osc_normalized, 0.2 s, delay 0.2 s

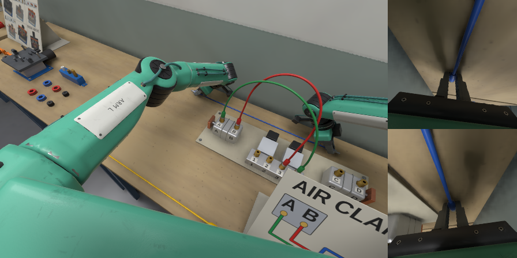R 599 -418 16, -21 -59 -78, 94 -33 0, 15. L 800 155 16, 22 61 -76, -94 33 0, 15. Base. Camera 128 15 623, 58 14 -80, 23 -97 0

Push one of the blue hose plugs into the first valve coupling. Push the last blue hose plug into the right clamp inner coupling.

[-0.039, -0.020, 0.229, 0.131, -0.031, 0.016, 1.00, -0.054, -0.041, 0.224, -0.141, -0.034, 0.073, 0.99, 0.000, 0.000, 0.000]
